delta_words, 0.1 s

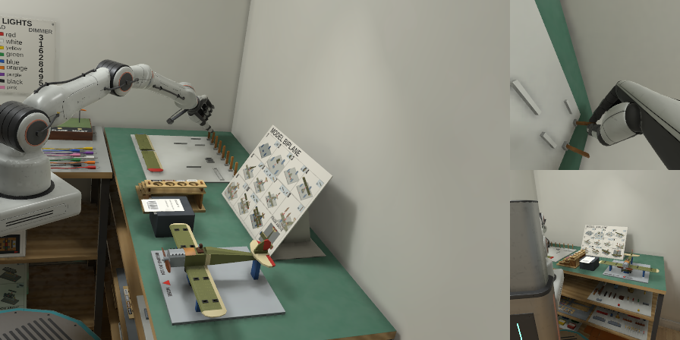R -88 731 2188, 64 70 32, -36 -9 93, 0, tips 21 56 176, 23 76 178, 9 62 97, -14 57 87, -30 57 78. Base. Camera 793, 6 38 92, 99 -16 0

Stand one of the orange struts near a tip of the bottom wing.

R up 20 open 1t502516494i503484494m500500496r500501496l500501497 B500500500
